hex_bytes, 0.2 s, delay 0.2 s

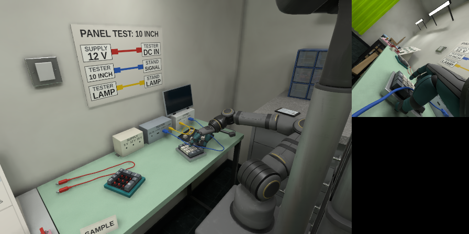R 84 448 711, -47 85 -25, -75 -53 -39, 43, tips 11 0 104, 13 74 105, 5 37 62. Base. Camera 481, -1 39 92, 100 2 0

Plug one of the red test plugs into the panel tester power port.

82F86283E800800800ABE809824804800800800800800800800800800
